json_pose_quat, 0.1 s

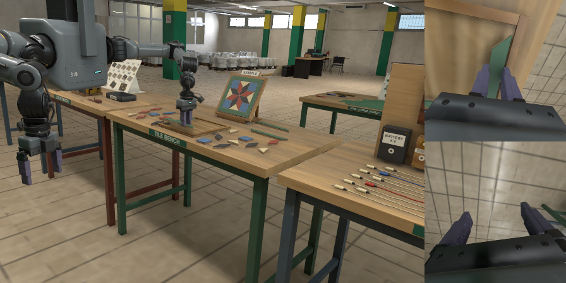R 333 -451 56, 0 0 -100, 0 100 0, 94. L 383 343 51, -1 1 -100, -35 -94 0, 26. Base. Camera 1144 -1071 460, -38 88 -30, 91 41 5
{"right": {"position": [0.333, -0.451, 0.056], "rotation": [0.000, 0.000, 1.000, -0.001], "gripper": 0.094}, "left": {"position": [0.383, 0.343, 0.051], "rotation": [0.002, -0.984, 0.177, 0.003], "gripper": 0.026}, "base": [0.000, 0.000, 0.000]}

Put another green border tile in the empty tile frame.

{"right": {"position": [0.332, -0.450, 0.055], "rotation": [0.000, 0.000, 1.000, 0.000]}, "left": {"position": [0.387, 0.332, 0.047], "rotation": [0.002, -0.984, 0.177, 0.004], "gripper": 0.000}}
